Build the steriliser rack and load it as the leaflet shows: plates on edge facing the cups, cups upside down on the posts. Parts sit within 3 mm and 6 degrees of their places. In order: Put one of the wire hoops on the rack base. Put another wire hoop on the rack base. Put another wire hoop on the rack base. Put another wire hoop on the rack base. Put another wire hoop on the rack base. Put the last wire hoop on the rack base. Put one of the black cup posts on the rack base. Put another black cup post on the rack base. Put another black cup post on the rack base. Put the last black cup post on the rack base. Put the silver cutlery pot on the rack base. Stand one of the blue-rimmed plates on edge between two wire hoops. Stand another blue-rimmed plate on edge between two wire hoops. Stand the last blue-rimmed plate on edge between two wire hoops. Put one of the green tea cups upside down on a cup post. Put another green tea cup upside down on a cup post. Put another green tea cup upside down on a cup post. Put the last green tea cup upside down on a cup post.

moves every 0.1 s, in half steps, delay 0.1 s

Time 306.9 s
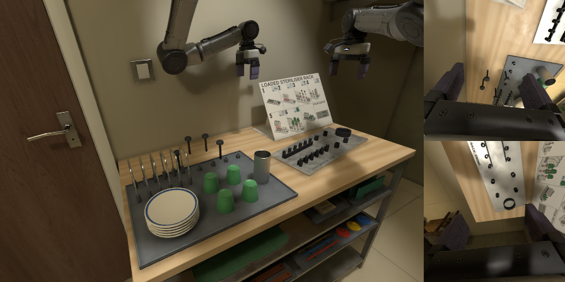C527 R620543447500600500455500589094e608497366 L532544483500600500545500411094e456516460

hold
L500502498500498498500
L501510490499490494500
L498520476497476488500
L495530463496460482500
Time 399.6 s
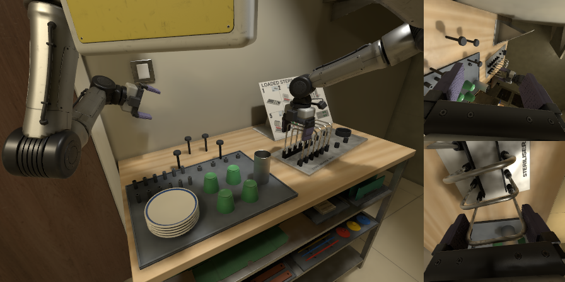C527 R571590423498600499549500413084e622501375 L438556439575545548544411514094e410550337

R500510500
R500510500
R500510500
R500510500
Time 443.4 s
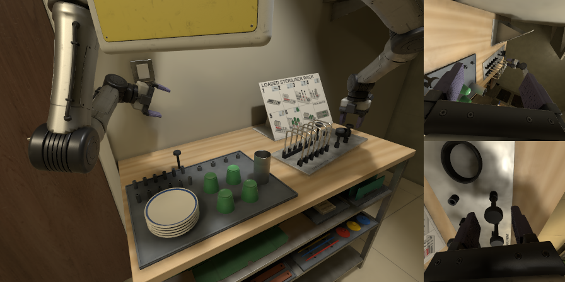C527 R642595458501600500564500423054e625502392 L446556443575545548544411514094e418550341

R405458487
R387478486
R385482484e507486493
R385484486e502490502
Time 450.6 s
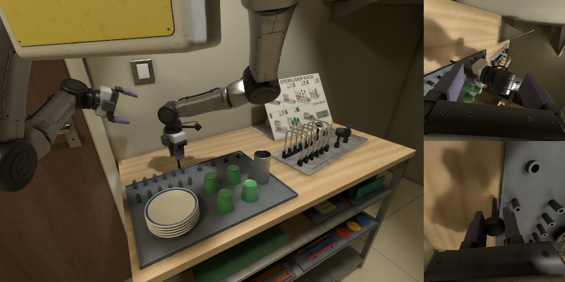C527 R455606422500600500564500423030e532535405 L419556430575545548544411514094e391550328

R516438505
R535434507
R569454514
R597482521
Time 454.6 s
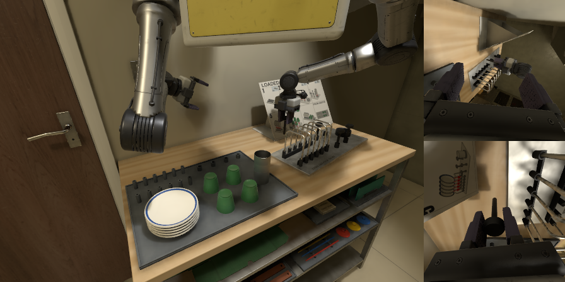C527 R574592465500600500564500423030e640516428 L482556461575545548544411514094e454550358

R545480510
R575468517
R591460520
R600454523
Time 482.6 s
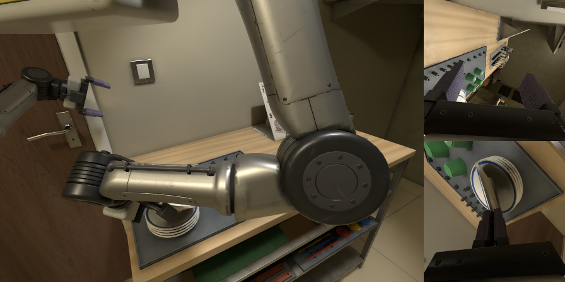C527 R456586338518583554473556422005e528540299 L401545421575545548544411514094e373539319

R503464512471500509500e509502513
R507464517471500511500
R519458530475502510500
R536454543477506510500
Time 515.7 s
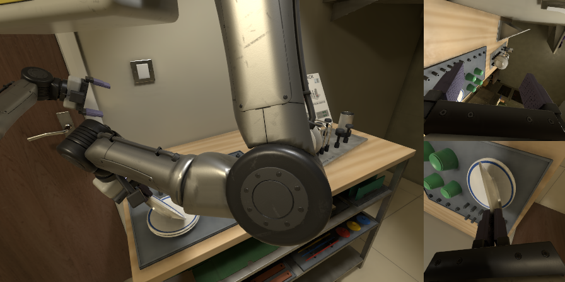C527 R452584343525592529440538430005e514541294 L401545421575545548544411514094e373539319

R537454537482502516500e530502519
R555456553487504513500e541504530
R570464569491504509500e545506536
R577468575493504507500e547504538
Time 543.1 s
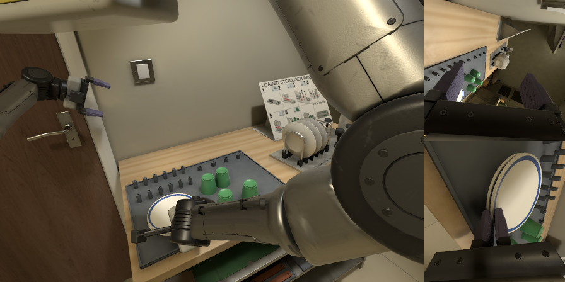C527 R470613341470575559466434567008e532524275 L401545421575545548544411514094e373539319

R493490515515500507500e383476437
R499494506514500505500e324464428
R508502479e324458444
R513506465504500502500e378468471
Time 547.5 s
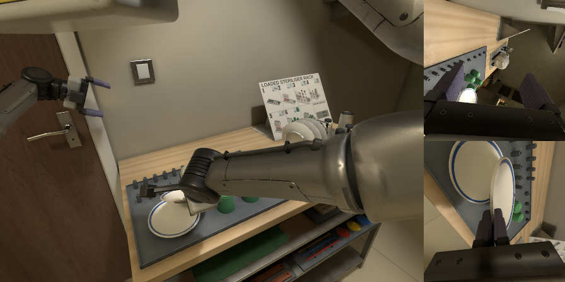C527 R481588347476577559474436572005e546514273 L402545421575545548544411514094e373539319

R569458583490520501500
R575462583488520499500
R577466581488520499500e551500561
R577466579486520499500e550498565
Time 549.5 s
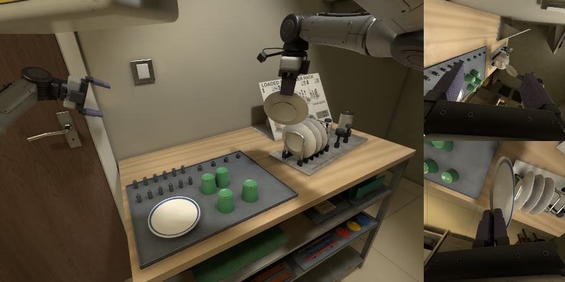C527 R554545411492600501549503587005e582505332 L401545421575545548544411514094e373539319

R518466504486516517500
R510478501491510511500
R504488500
hold
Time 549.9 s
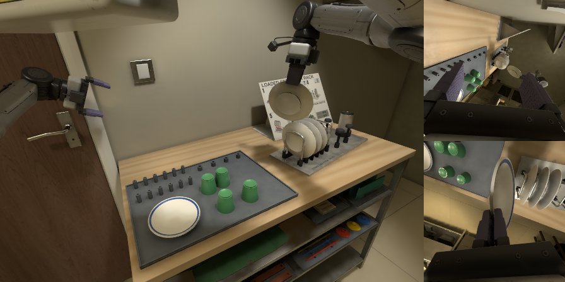C527 R558539412481598494557516581005e583503335 L401545421575545548544411514094e373539319

hold
hold
B503497500
B510489500
B517480500
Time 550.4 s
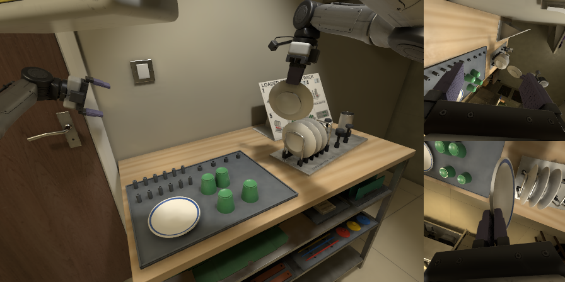C527 R558539412481598494557516581005e583502335 L401545421575545548544411514094e374539319

B518478500
B512486500
hold
hold
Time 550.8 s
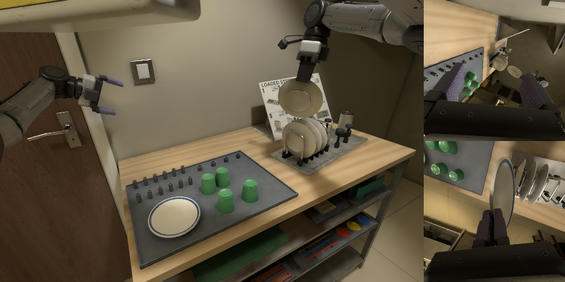C527 R568538417481598494557516581005e592502340 L411545426575544548544411514094e382539323

hold
hold
hold
hold
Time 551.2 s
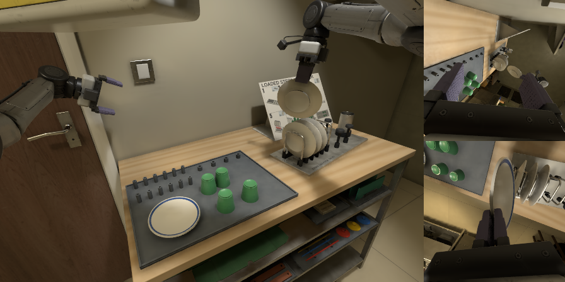C527 R567539416481598494557516581005e592502339 L410545426575545548544411514094e382539323

hold
hold
R519498516496506502500
R539498534492514503500
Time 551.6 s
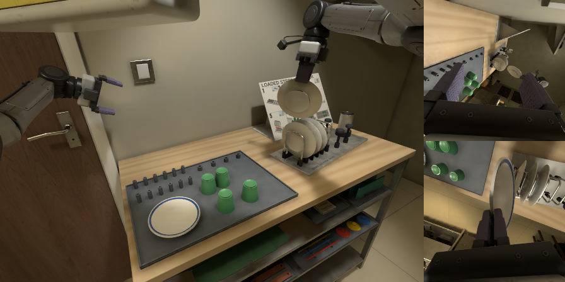C527 R567539416481598494557516581005e592502339 L410545426575545548544411514094e382539323

R563496554486520503500e499494558
R578496565484526505500e501480574
R588494572482528504500e504466587
R588498572482528504500e500460592
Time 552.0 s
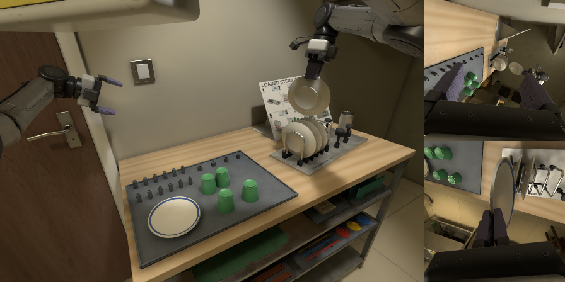C527 R580538428476596487568526569005e591501350 L410545426575545548544411514094e382539323

R578514565484526503500e490472587
R564534552488522503500
R537552530492512501500
R515554511
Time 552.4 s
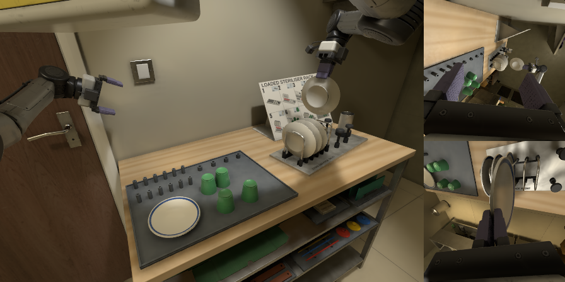C527 R595543440470593481577536553005e589496368 L410545426575545548544411514094e382539323

R504536502
hold
hold
hold
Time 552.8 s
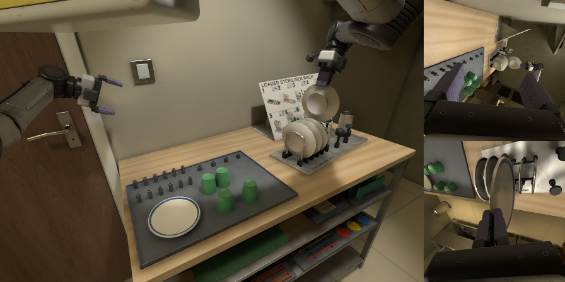C527 R596549441471594480577535553005e587498371 L410545426575545548544411514094e382539323

R502512502498500502500
R504524502495500506500
R507534507
R509538507
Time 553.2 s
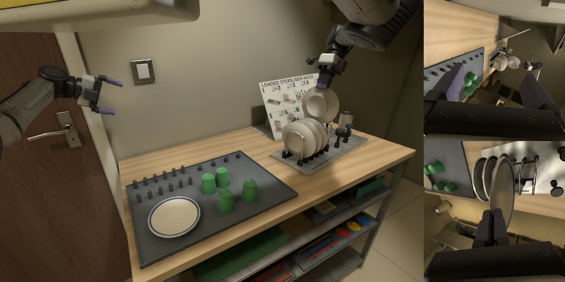C527 R596552441468592478577538552005e586499373 L410545426575545548544411514094e382539323

R511542507
R508544505
R504550502
R498556500
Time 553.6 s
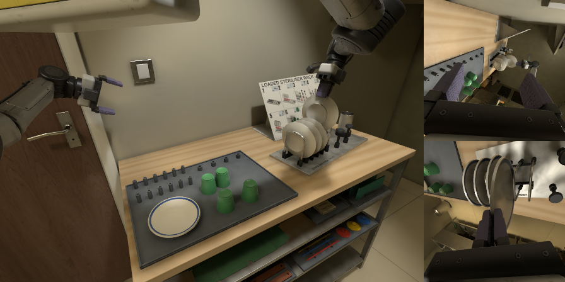C527 R598561442468592478576538552005e582501378 L410545426575545548544411514094e382539323

R496562498500500498500
R494562495
R492560495502500498500
R494552495
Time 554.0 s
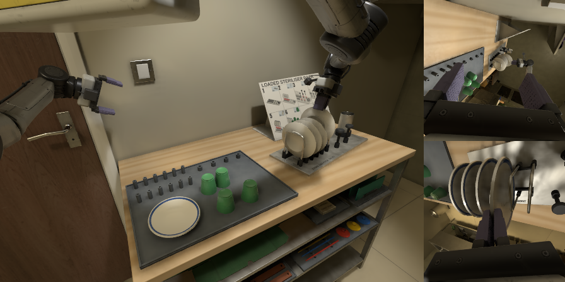C527 R597573441469593479577538552005e577504382 L410545426575545548544411514094e382539323

R496532498500500498500
hold
hold
hold
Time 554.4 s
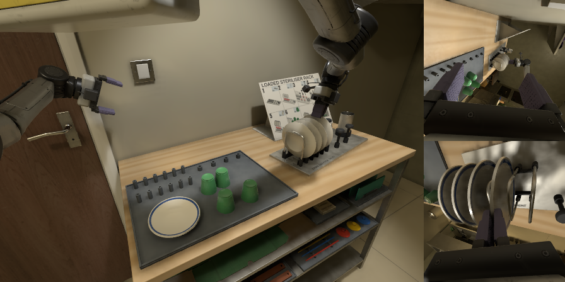C527 R596579441470593479577537552005e574507383 L410545426575545548544411514094e382539323

hold
R502500502
R504502502
R504502502
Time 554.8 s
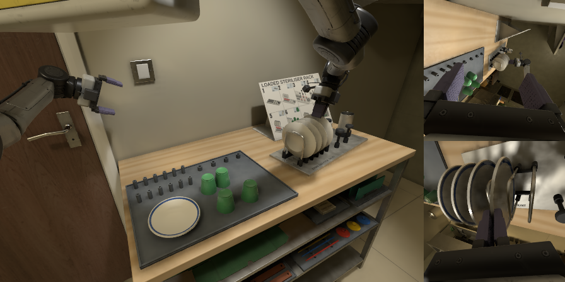C527 R597579441470593479577537552005e574507384 L410545426575545548544411514094e382539323

R502502502
R502504502
R502506502502500498500
R502508500
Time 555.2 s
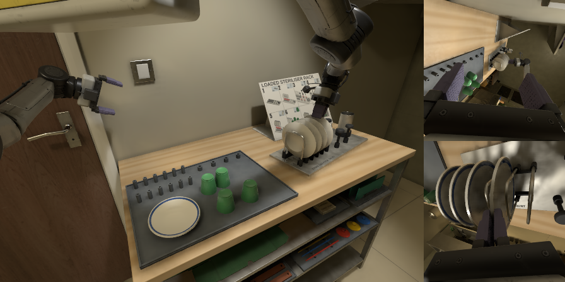C527 R597580441470593479577537552005e573506386 L410545426575545548544411514094e382539323

R502510498
R500498500500500500500
hold
R500500500500500498500
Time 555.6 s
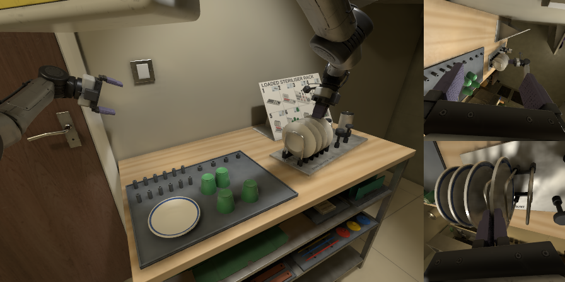C527 R597580442470593480577536552005e573506386 L410545426575545548544411514094e382539323

R502500500
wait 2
R502500500500500500513
hold
R500500500500500498500
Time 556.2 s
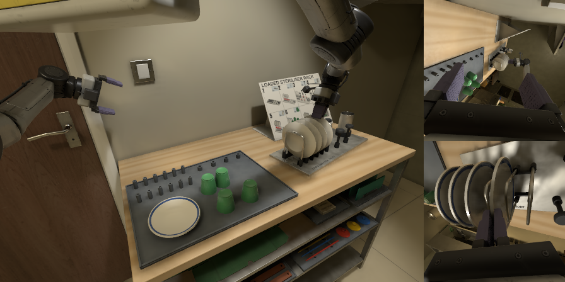C527 R597580441470593480577536552005e573506385 L410545426575545548544411514094e382539323

R500500500
hold
hold
R500476500
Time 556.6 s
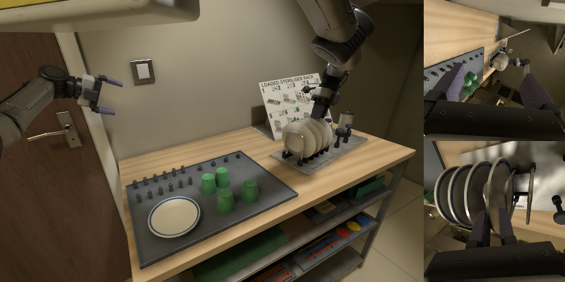C527 R597580441471593480577536552018e573507385 L410545426575545548544411514094e382539323

R498454498
R487444487504496498500
R468448473508492499500
R446468453512484497500
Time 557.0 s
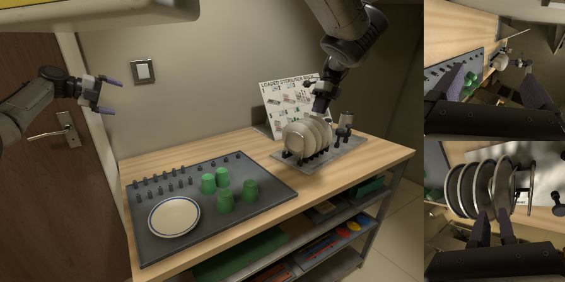C527 R596573441472594480577535554018e578506378 L410545426575545548544411514094e382539323

R429492437518478496500
R418510428520476496500
R415514424522476496500e526498392
R414516428522474496500e523488406
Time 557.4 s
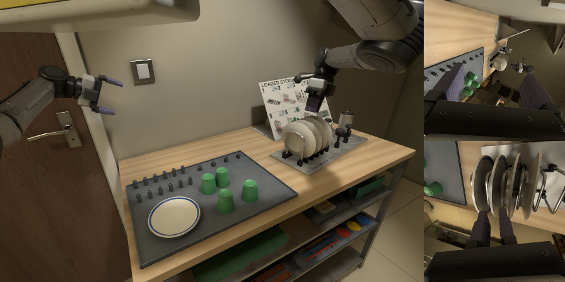C527 R583570429477597488570525567018e586508355 L410545426575545548544411514094e382539323

R414518428522474496500
R416522428520474496500
R416526428520476496500
R416528428520476496500
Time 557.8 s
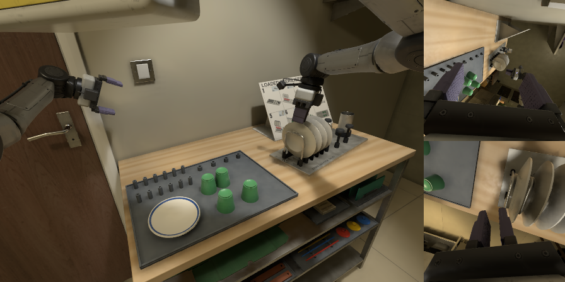C527 R566573414482598499557511581018e590506337 L410545426575545548544411514094e382539323

R416528428520476496500
R418526430520474496500
R418526430522474496500
R418526430522474496500
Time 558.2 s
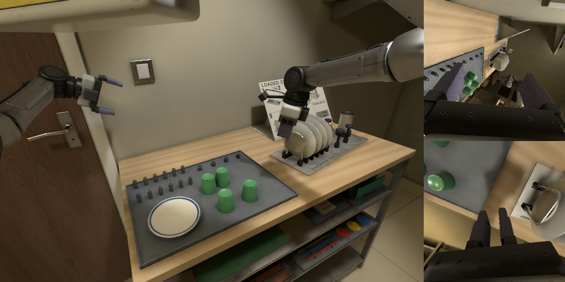C527 R549579400485598511542496591018e590505326 L410545426575545548544411514094e382539323

R418526428520476496500
R416526430521476494500
R416526430521476494500
R416526430521476494500e466524451
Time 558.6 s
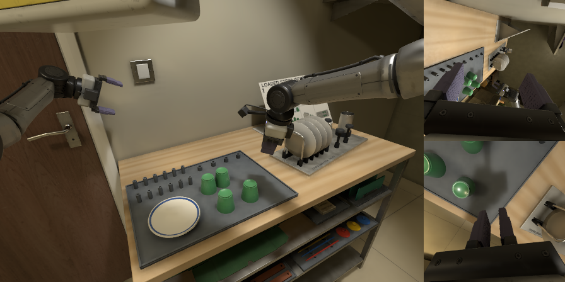C527 R533584385485596523525481595018e586508315 L410545426575545548544411514094e382539323

R418526430521476494500
R418524430522474496500
R416526428522474496500
R418526430521476494500
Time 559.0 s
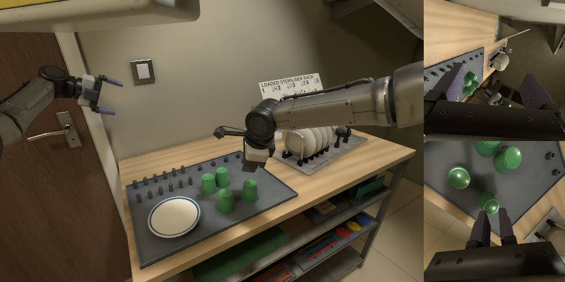C527 R515589371484592535507466594018e578513304 L410545426575545548544411514094e382539323

R416526430521476494500e441522442
R416524430521476494500e441516444
R416524428523474494500e437512444
R416524428523474494500e433510442
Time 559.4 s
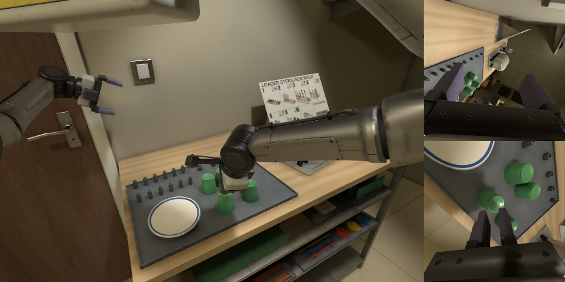C527 R498594356480587545490452587018e566517292 L410545426575545548544411514094e382539323

R416524430521476494500e431508444
R420528432521476494500e426506447
R422532435520476496500e426506453
R440540448514482497500e437508468
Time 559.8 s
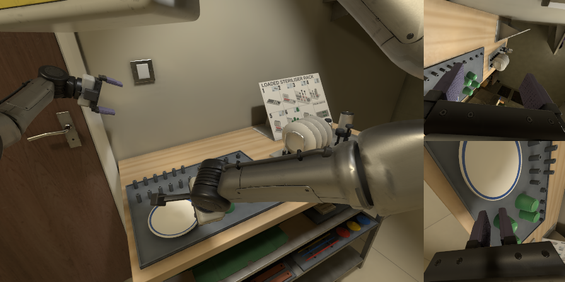C527 R481599342475580554473441576018e551519280 L410545426575545548544411514094e382539323

R467546471508490497500e453514488
R489536491
hold
R502502500
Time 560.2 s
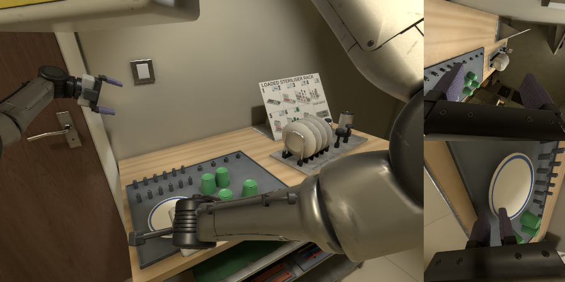C527 R473608335472577558465436568018e541521276 L410545426575545548544411514094e382539323

hold
hold
hold
R497512510500500502500
R492524519
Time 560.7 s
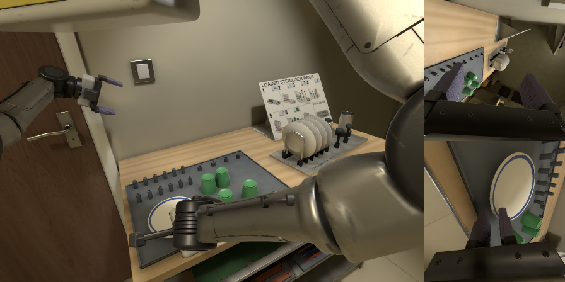C527 R473608335472577558466436569018e541521276 L410545426575545548544411514094e382539323

R490528523
R490524519
R495520512
R495516510e484508503
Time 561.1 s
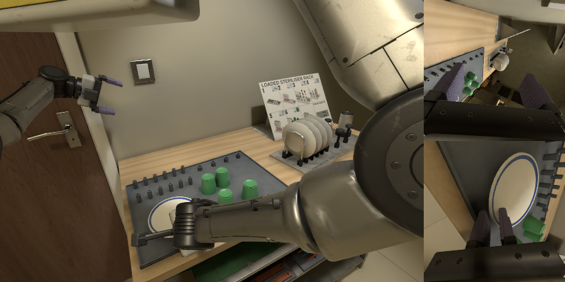C527 R471613338471577558466436569018e538525279 L410545426575545548544411514094e382539323

R495512510e480504496
R495510508e480504496
R497508506e488502497
hold
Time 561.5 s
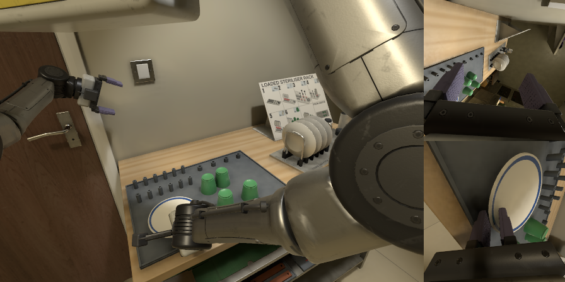C527 R470616340471577558466436569018e534526279 L410545426575545548544411514094e382539323

hold
R500498500500500500482
hold
hold
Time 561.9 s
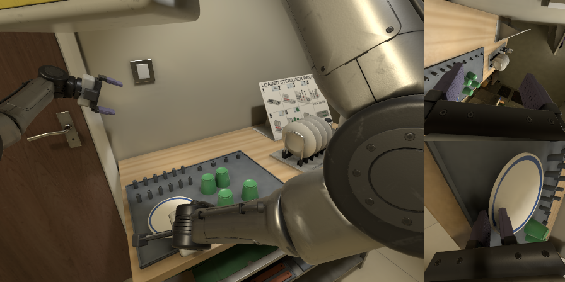C527 R470616341471577557466436569018e534526279 L410545426575545548544411514094e382539323

hold
hold
hold
R500504500498500500500
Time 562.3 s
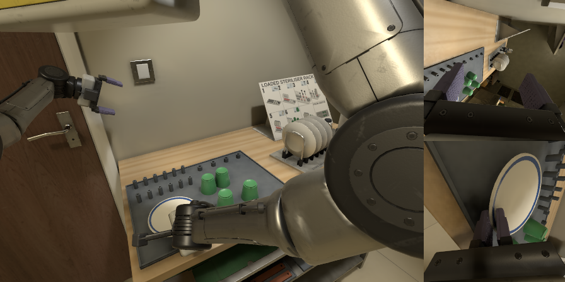C527 R470616341471576558466435568011e533526279 L410545426575545548544411514094e382539323

hold
hold
R502486498
R502468496
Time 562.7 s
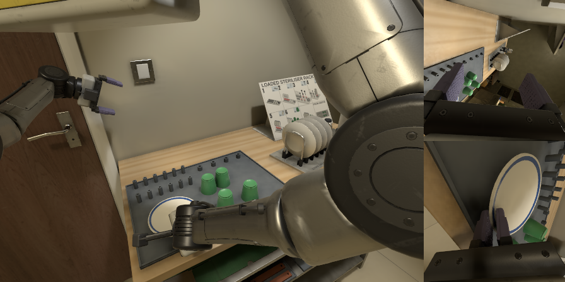C527 R470615341470576558466435568011e533526279 L410545426575545548544411514094e382539323

R507452495
R512442497496502498500
R525430512494508497500e550478501
R538420528494512497500e558478507
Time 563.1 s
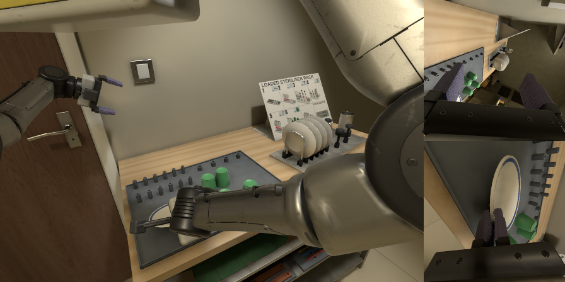C527 R472605341471576558467435569006e539522277 L410545426575545548544411514094e382539323

R548412543494516497500e559478511
R552410549494518499500
R561424558492520499500
R572442567490524499500
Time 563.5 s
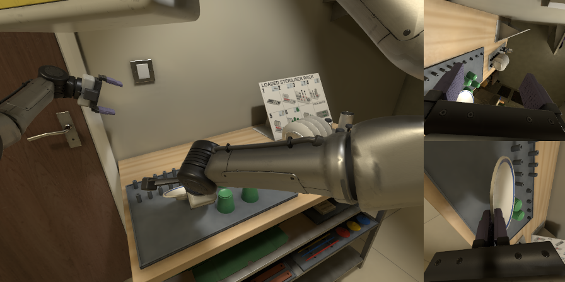C527 R481587349479580557475440576005e550518279 L410545426575545548544411514094e382539323

R580456574490526497500e541502536
R581464576490528499500e540506542
R583468576488530499500e538508546
R583468576488530501500e536508547
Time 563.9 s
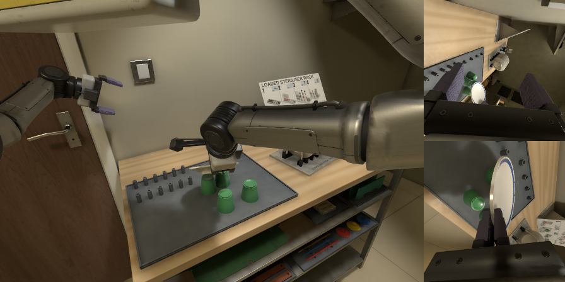C527 R498579364490585553489447584005e559518285 L410545426575545548544411514094e382539323

R581468576488530501500e535508551
R581466576486530501500
R582462574484530503500
R580462574484530505500
